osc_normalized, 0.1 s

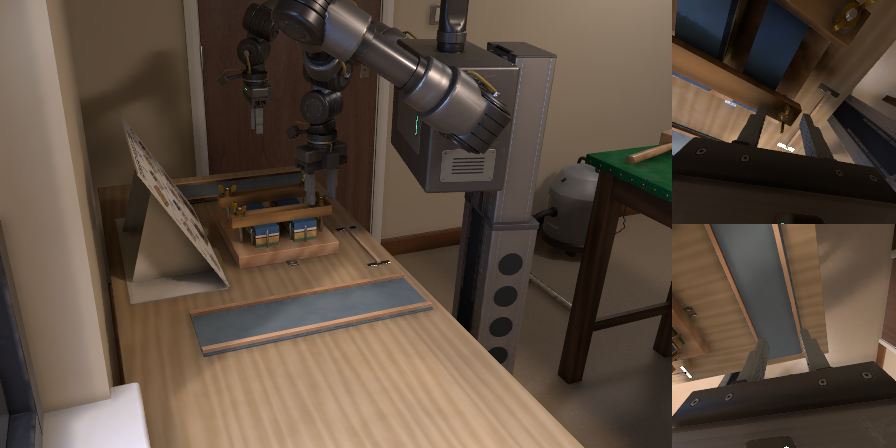R 478 -339 163, 0 1 -100, 21 -98 -1, 44. L 343 71 119, 0 0 -100, -87 -50 0, 47. Base. Camera 495 1386 661, -13 -90 -42, -99 13 2

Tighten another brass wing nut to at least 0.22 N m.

[0.000, 0.000, 0.000, 0.000, 0.000, 0.000, 0.20, -0.003, 0.003, -0.001, 0.000, 0.000, 0.000, 0.87, 0.000, 0.000, 0.000]
